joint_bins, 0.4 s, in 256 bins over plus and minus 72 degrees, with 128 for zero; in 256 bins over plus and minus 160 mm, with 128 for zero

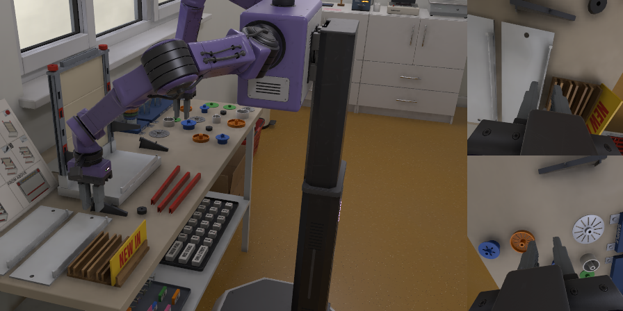R joints 124 -16 -12 110 -133 27 39, 444 -260 863, 1 0 -100, 100 0 1, 27. L joints 116 72 30 104 -73 -63 -46, 428 420 855, 0 0 -100, -100 0 0, 24. Torso joints 823. Base. Camera -199 1437 1521, 23 -88 -41, -96 -26 3

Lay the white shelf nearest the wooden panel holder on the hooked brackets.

128 128 128 128 128 128 128 73 114 124 129 111 133 142 107 66 128 128 128 128
